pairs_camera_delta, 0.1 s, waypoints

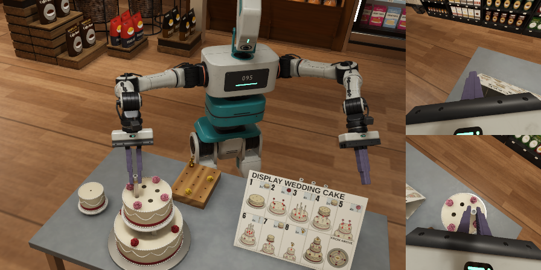R -222 147 1236, 3 98 20, -99 6 -16, 15. L 552 156 1269, 10 99 -14, -97 7 -21, 0. Base. Camera 1979, 4 -81 -59

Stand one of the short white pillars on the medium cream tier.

R: position x=-2 y=+28 z=+20 rotation rx=-0.2 ry=+0.4 rz=-0.6 grip=-7 | L: position x=+0 y=+0 z=+0 rotation rx=+0.5 ry=-0.6 rz=-0.1 | base forward=+0 left=+0 turn_left=+0.0
